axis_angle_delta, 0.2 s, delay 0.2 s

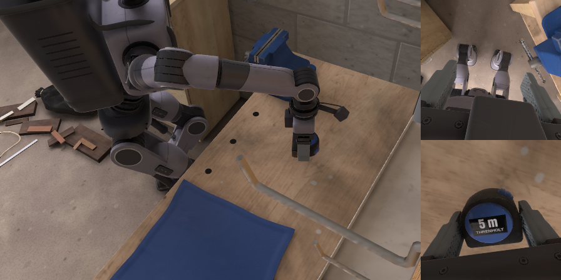R 427 -531 56, 1 0 -100, -31 -95 0, 76. L 404 -3 204, 0 0 -100, 0 -100 0, 94. Camera 195 -1254 974, 0 66 -75, 98 -16 -14

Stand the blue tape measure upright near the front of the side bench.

right position: -5.6 4.1 0.1; rotation: 0.00 0.02 1.00 17.0; gripper: 6.6
left position: 0.0 0.0 0.0; rotation: -0.28 -0.96 0.03 0.1
